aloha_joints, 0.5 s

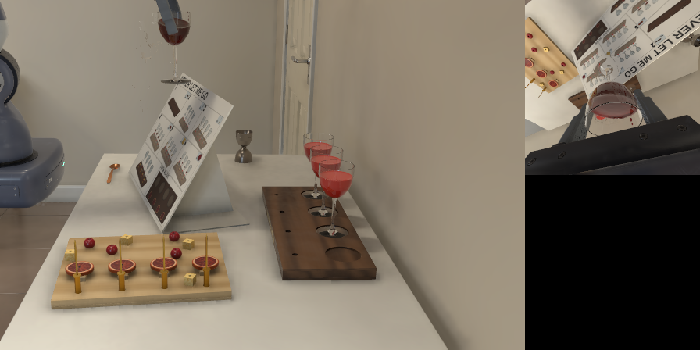R joints -12 1 92 -7 69 24, 435 57 1227, 31 -5 -95, 17 99 1, 68. Torso joints 570. Base. Camera 500 -1331 1348, 9 95 -31, 100 -8 3
[-0.215, 0.023, 1.608, -0.122, 1.209, 0.413, 0.62, 0.570, 0.000, 0.000, 0.000]

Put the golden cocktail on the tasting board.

[0.072, 0.158, 1.442, -0.062, 1.221, 0.229, 0.50, 0.570, 0.000, 0.000, 0.000]
